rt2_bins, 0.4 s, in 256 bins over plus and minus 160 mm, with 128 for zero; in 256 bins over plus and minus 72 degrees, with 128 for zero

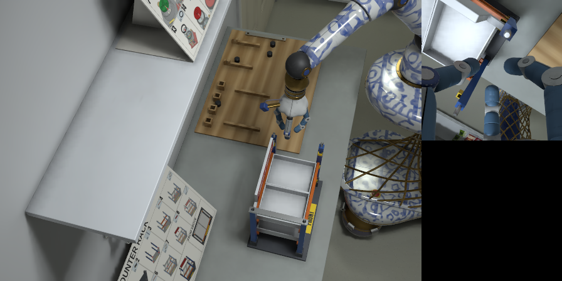R 438 415 291, 2 20 -98, 0 -98 -20, 32, tips 0 -24 146, 21 12 146, -21 12 147. Base. Camera 307 1340 1684, 21 -50 -84, -96 -28 -8

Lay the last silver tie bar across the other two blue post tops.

0 154 51 108 125 129 128 198 128 128 128 128 128 128 128 128 128 128 128 128
